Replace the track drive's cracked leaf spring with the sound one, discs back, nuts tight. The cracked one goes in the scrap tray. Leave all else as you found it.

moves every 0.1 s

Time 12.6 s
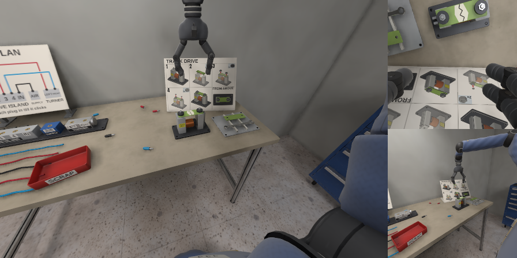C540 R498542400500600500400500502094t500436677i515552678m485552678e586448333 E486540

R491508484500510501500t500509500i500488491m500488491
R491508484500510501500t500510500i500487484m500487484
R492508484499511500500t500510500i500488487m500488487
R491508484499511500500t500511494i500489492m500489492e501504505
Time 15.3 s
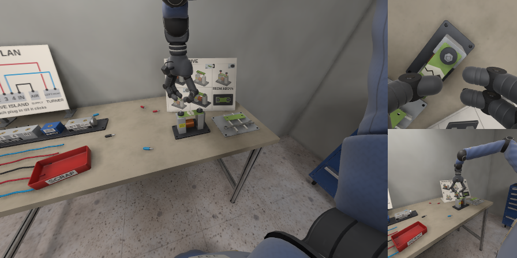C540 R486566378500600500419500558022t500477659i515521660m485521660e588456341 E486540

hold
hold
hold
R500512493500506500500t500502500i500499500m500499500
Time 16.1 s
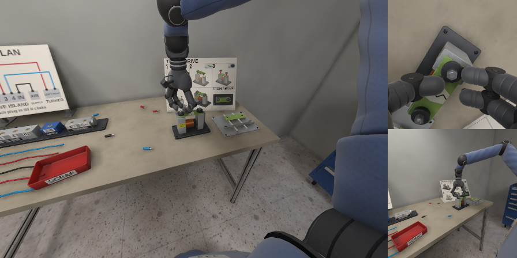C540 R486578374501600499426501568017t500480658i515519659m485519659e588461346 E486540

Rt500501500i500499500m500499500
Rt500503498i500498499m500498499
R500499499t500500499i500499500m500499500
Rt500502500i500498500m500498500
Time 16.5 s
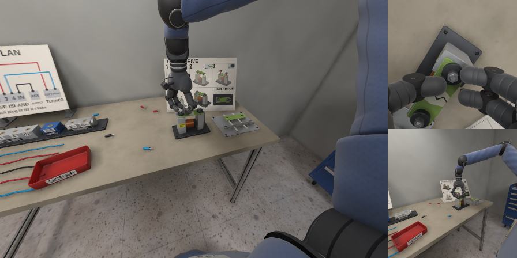C540 R486578374500600500426501567014t500481657i515518659m485518659e588462347 E486540

Rt500503502i500496501m500496501
hold
Rt500504500i500496500m500496500
Rt500504500i500495500m500495500
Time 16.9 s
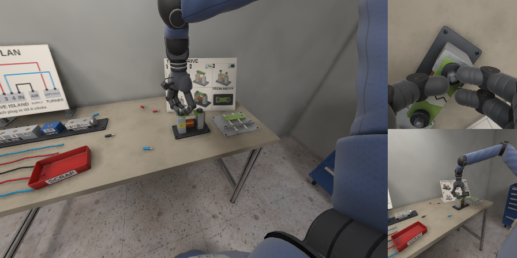C540 R486578374500600500426501567006t500485659i515514660m485514660e588462347 E486540

Rt500504500i500495500m500495500
Rt500499500i500500499m500495500
Rt500500499i500498499m500500499
Rt500503498i500497498m500500499
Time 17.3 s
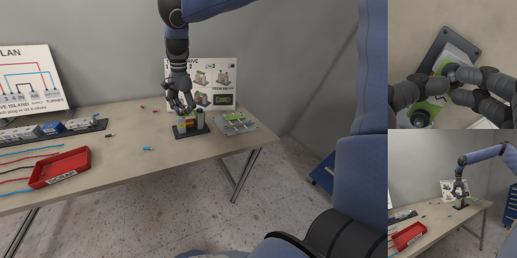C540 R486578374500600500426501567004t500485659i515513660m485510659e588462347 E486540

Rt500505497i500495498m500499498
Rt500506497m500497499
hold
Ri500494498
Ri500494497
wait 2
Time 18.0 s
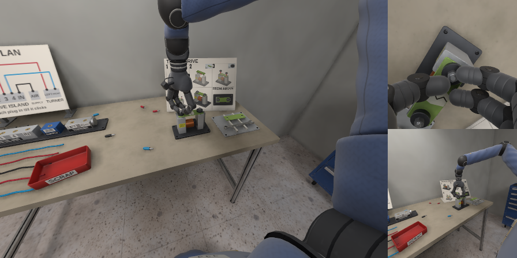C540 R486578374500600500426500567002t500486659i515514661m485507658e588462347 E486540

R498499500500480500500
R496499500500460500500e496494496
R496499500500450500500e494491494
R495499499500449500500e494491494
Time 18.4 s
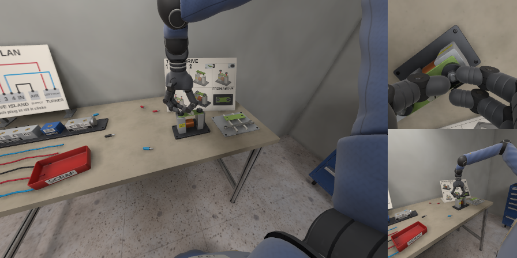C540 R485578375500600499404500527002t500486659i515514661m485507658e587460345 E486540

R495499498500449500500e494492494
R496499497500450500500e494492494
R496499497500450500500e494492494
R496499496500449500500e494491493
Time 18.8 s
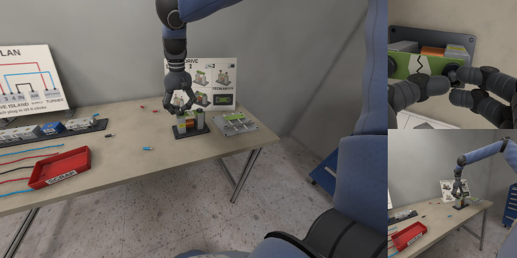C540 R484578374500600499410500456002t500486659i515514661m485507658e584455342 E486540

R497499495501449500500e495491492
R497499495501450500500e495491492
R498499495500450500500e496491492
R499499494500449500500e496491492
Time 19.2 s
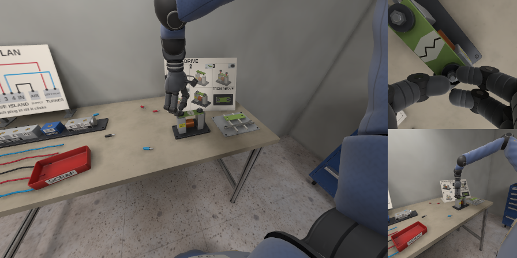C540 R483578373500600499464499407002t500486659i515514661m485507658e581451338 E486540

R500499494500450500500e496491491
R500499494500450500500e496491491
R501499495500450500500e496491490
R502499495500449500500e497491490
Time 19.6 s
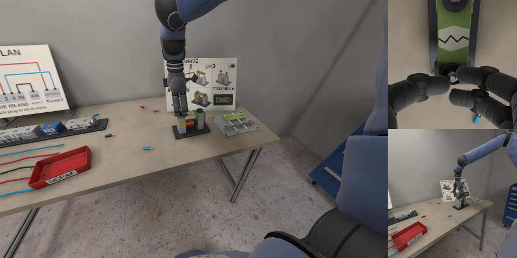C540 R483578372500600499536499407002t500486659i515514661m485507658e579447334 E486540

R503499495500449500500e497491490
R503499496500450500500t500506496e496491490
R503499497501450500500e496492490
R504499497501450500500
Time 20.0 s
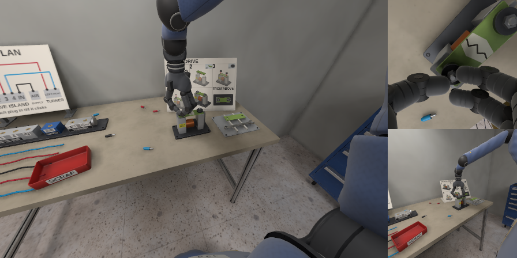C540 R484578371500600499589500455002t500486659i515513660m485507658e577442329 E486540

R504499498500450500500e495492490
R504499499500449500500e493491489
R504499499500449500500e493491489
R504499500500450500500e493492490
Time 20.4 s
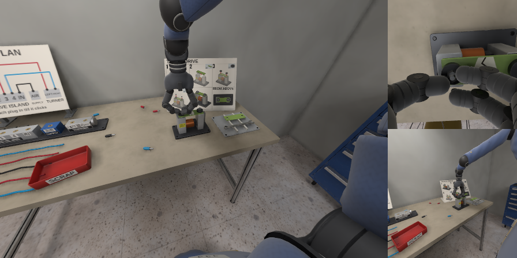C540 R485578371500600499596500527002t500485659i515513660m485507658e574438324 E486540

R503499501500450500500e492492490
R503499501501450500500
R502499502501450500500
R502499502500458500500t500504498i500497499
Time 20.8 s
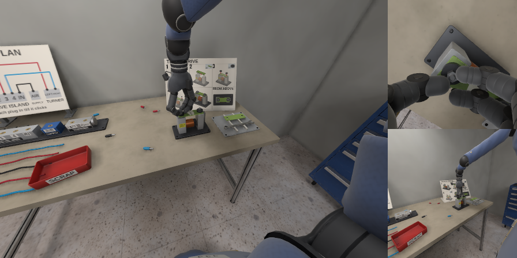C540 R486578372500600499553501585002t500485659i515513660m485507658e571435319 E486540

R501499501500475500500t500501500i500499500
R500499500500490500500t500499500i500501500m500501500e502503504
R500499499t500497500i500503500m500503500
Rt500496500i500505500m500505500
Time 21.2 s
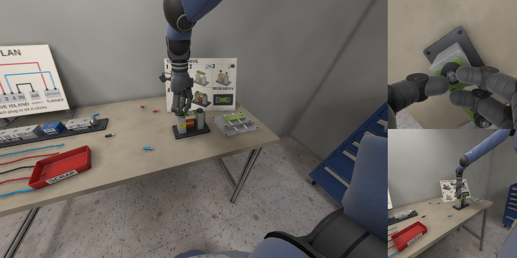C540 R487578372500600499532501595004t500484659i515514660m485508658e571435319 E486540

Rt500496500i500503500
Rt500499500m500506501
Rt500500499
R499499499500502500500t500501499m500504501e503504506
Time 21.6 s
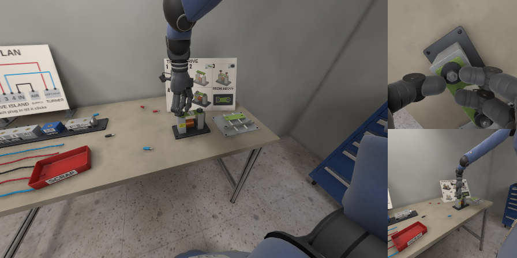C540 R487578372500600499532501595012t500481659i515517661m485514659e571435319 E486540

R498499498500518500500m500502501e521520526
R498499496501537500500e538542549
R499500497500547499500e539551555
R498500497500549499500
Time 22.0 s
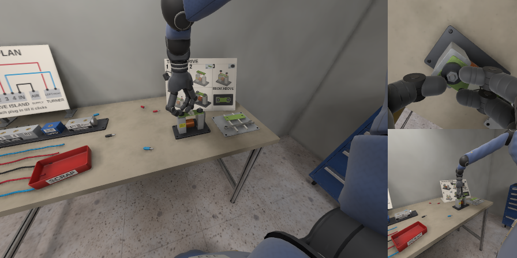C540 R486578372499600500569501572012t500482658i515517661m485516660e583448334 E486540

R496499496500549499500
R494498496500549500500
R495499497500549500500
R497499499500549500500e501510511
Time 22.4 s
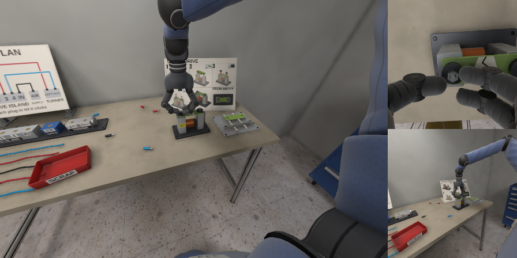C540 R485578371500600500600500509012t500482659i515517661m485516660e586455341 E486540

R497499500500549500500
R496499500500549500500e501509509
R496499500500549500500e500510509
R496499500500549500500e501510509
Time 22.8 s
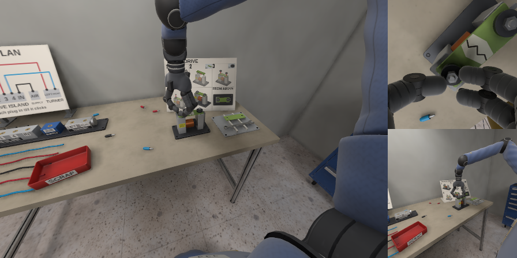C540 R484578371500600500581500441012t500482659i515517661m485516660e586458344 E486540

R497499501500550500500e502511510
R498499501500549500500
R498499501499548500500e502511509
R499499501499547500500
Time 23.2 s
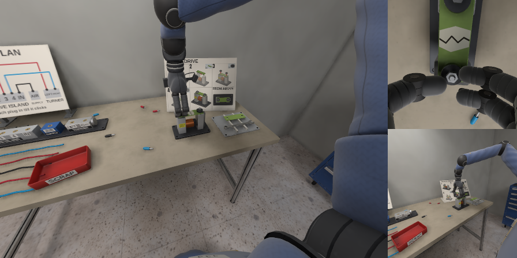C540 R483578372500600499522500402012t500482659i515517661m485516660e586462347 E486540

R499498502500546500500e499502503
R499499502500548500500e499501502
R500499502500550500500
R501500502500551500500e504512508
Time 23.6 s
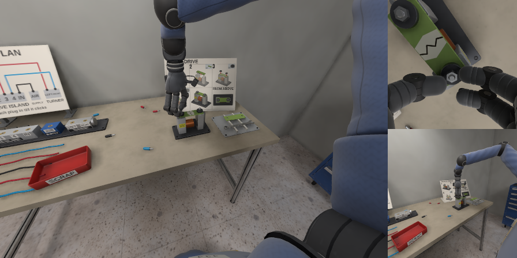C540 R483578373500600500454499411012t500482659i515517661m485516660e587464349 E486540

R502499502500551500500
R501498500500551500500e504510507
R502498500500551500500
R502499500500550500500e504510506
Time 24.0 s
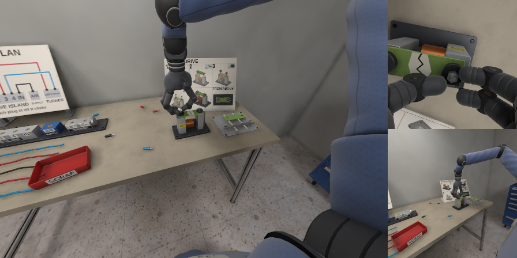C540 R484578374500600500406500466012t500482659i515517661m485516660e589468352 E486540

R502499499500549500500
R502499498500549500500e504509506
R502499498499550500500
R503499498499549500500e505509505
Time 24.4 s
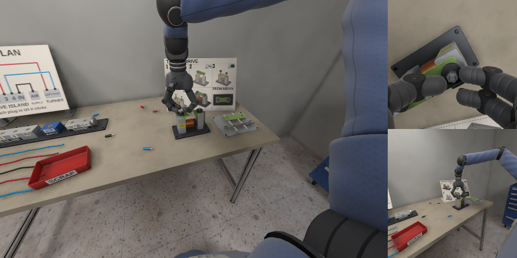C540 R485578374500600500407500537012t500482659i515517661m485516660e590471354 E486540

R503499498500546500500t500504500i500495499m500496500
R501498497500531500500t500505500m500495500e502501500
R499499498500515500500t500505500i500495500e499495497
Rt500504500i500499500m500495500
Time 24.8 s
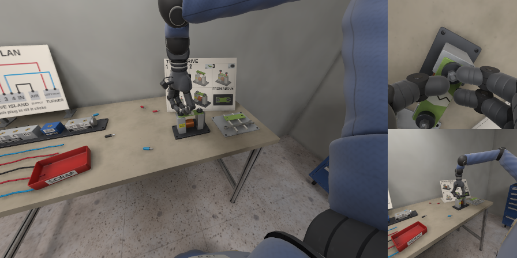C540 R486578374500600499434500575005t500485659i515514660m485512660e591471354 E486540

R499499499t500499500i500500499m500495501
Rt500500499i500498499m500501500
Rt500502498i500497499m500500499
R499499499500497500500t500505497i500495498m500499498
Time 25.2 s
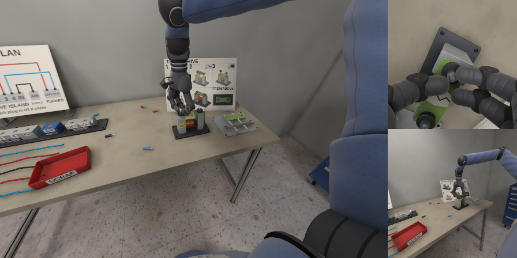C540 R486578374500600499434500576004t500485659i515513660m485510660e591471353 E486540

R498499499500480500500t500506497m500497498
R497499500500462500500e496495497
R496499500501452499500i500494497
R496499499501450500500t500506497e495492495
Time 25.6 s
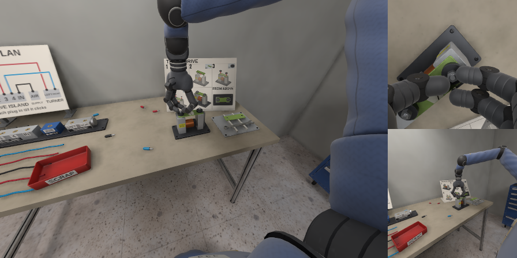C540 R485578374500600499408500539002t500485659i515513660m485507658e590469352 E486540

R496499499500450500500e496493496
R496499498500451500500e496493496
R496499498500451500500e495493495
R496499497501450500500e496493495
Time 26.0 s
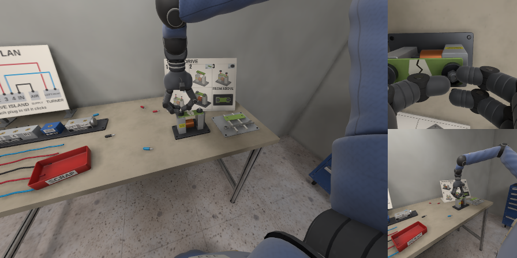C540 R484578374500600499405500468002t500486659i515514660m485507658e587465350 E486540

R496499496501449500500e496493495
R497499496500448500500e496493494
R498499495500448500500e497492493
R498499495500449500500e497492494
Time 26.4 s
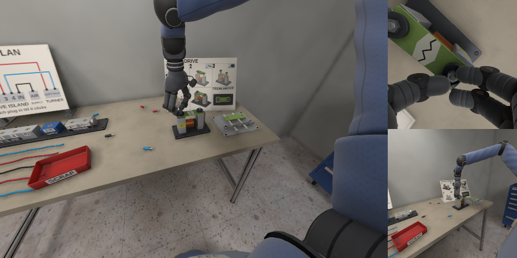C540 R483578374500600499452499412002t500486659i515514660m485507658e586461347 E486540

R499499495501449500500e497492494
R500499495501448500500e498492493
R500499495500448500500e499492492
R501499495500449500500e499492492
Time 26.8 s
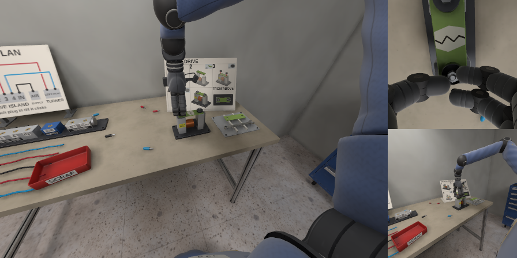C540 R483578372500600499526499403002t500486659i515514660m485507658e584456343 E486540

R502499496500449500500e499492492
R502499496500450500500e499492492
R503499497500451500500e499493492
R503499497501451500500
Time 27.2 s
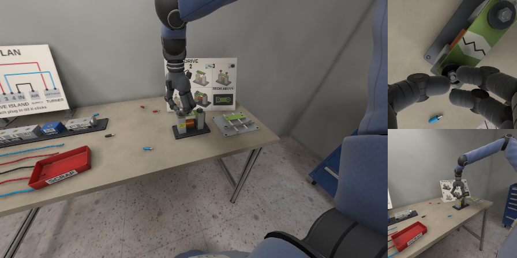C540 R484578371500600499584499445002t500486659i515514660m485507658e583452339 E486540

R503499498501451500500
R503499499500451500500e498492492
R504499499500451500500
R503499500500450500500e497491491
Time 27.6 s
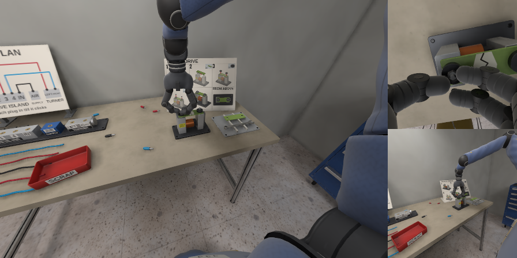C540 R485578371500600499599500514002t500486659i515514660m485507658e583449335 E486540

R503499501500450500500
R503499501501451500500
R502499502501451500500e495492491
R502499502500451500500
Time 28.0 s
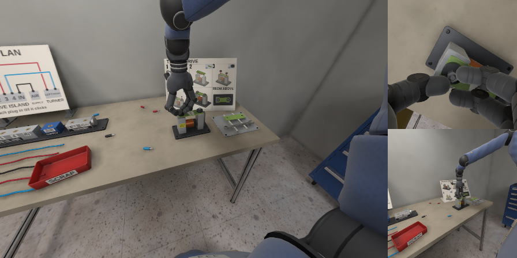C540 R486578372500600500564500576002t500486659i515513660m485507658e581445331 E486540

R501499502500462500500t500503499i500497499
R501499501500480500500t500499500i500499500e501502502
R500499500501493500500t500498500i500502500m500502500
Rt500497500i500504500m500503500
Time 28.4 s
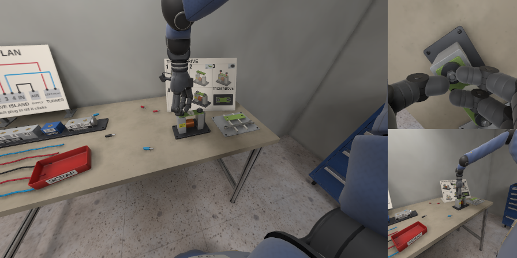C540 R487578372500600499533501594003t500484659i515513660m485507658e580444330 E486540

Rt500496500i500505500m500505500
Ri500502500
Rt500499500m500505501e501504505
R499499498500512500500m500504502e510516517
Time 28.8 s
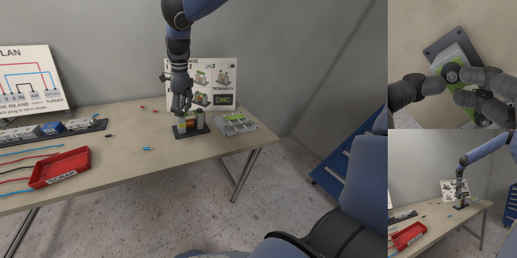C540 R486578372500600500533500594011t500481659i515517660m485512658e580444330 E486540

R498499497500532500500m500504502e514522523
R498500497500545500500t500501499
R497499496500549500500
R496498496500550500500e503510510
